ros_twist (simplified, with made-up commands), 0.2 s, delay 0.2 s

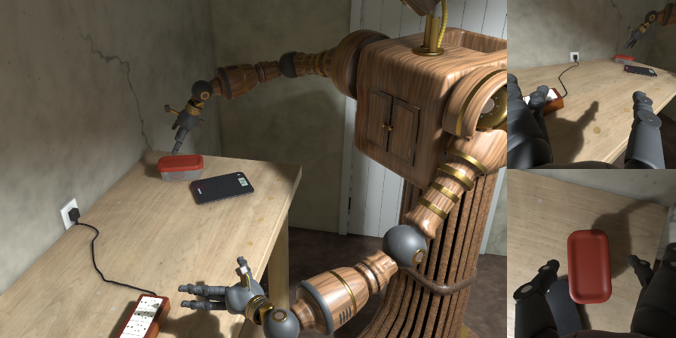R 529 -706 139, 45 -21 -87, -42 -91 0, 106, tips 0 -61 145, 23 103 129, 0 63 147, -23 101 131. L 696 31 141, 18 -98 -6, -98 -18 -3, 126, tips 0 76 145, 23 -103 129, 0 -74 147, -23 -102 129. Camera 1007 866 936, -39 -77 -50, -88 47 -4

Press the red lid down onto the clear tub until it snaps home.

right_twist: {linear: {x: 0.003, y: -0.002, z: 0.006}, angular: {x: 0.00, y: 0.00, z: 0.00}}
right_gripper: {position: 0.126}
right_thumb: {thumb_x: 0.000, thumb_y: 0.000, thumb_z: 0.000}
right_index: {index_x: 0.000, index_y: 0.000, index_z: 0.000}
right_middle: {middle_x: 0.000, middle_y: 0.000, middle_z: 0.000}
right_ring: {ring_x: 0.000, ring_y: 0.000, ring_z: 0.000}
left_twist: {linear: {x: 0.000, y: 0.000, z: 0.000}, angular: {x: 0.00, y: 0.00, z: 0.00}}
left_gripper: {position: 0.126}
left_thumb: {thumb_x: 0.000, thumb_y: 0.000, thumb_z: 0.000}
left_index: {index_x: 0.000, index_y: 0.000, index_z: 0.000}
left_middle: {middle_x: 0.000, middle_y: 0.000, middle_z: 0.000}
left_ring: {ring_x: 0.000, ring_y: 0.000, ring_z: 0.000}
